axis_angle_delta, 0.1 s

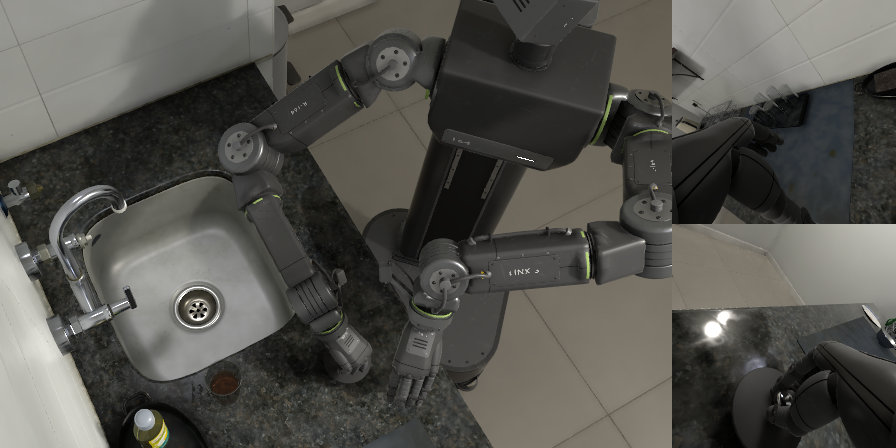R 484 -150 911, -1 -5 -100, 34 94 -5, 9, tips 12 26 104, 18 47 107, 3 47 105, -10 40 103, -23 41 92. L 565 -67 1166, 0 0 -100, -100 0 0, 81, tips 13 10 103, 18 -89 104, 3 -90 105, -11 -90 102, -24 -88 86. Camera 981 -134 2400, -45 -7 -89, -27 96 6

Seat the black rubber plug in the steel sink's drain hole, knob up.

right position: 0.0 0.0 1.8; rotation: 0.08 0.98 0.20 0.1; gripper: 0.0; thumb: 0.2 1.4 -0.4; index: -0.1 -1.1 -0.4; middle: 0.0 -0.4 -0.2; ring: 0.0 0.0 0.0; little: 0.0 0.0 0.0
left position: 0.0 0.0 0.0; rotation: -0.71 -0.70 0.01 0.1
